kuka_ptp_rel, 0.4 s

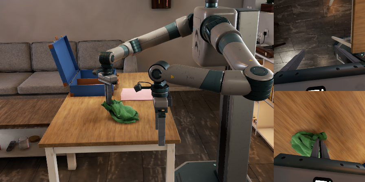R joints 68 13 -81 84 68 -92 32, 619 1 93, 0 0 -100, 61 -80 0, 5. L joints -24 72 23 120 74 -96 22, 374 554 155, 0 0 -100, 0 -100 0, 128. Torso joints 737. Base. Camera 472 1636 701, -1 -95 -32, -100 2 -2

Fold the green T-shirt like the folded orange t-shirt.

R: PTP_REL {A1 5.14, A2 3.73, A3 -0.65, A4 12.29, A5 0.43, A6 -3.16, A7 -2.79}
R: GRIP(4.1)
L: PTP_REL {A1 0.00, A2 0.03, A3 0.08, A4 0.00, A5 0.07, A6 -0.07, A7 0.00}
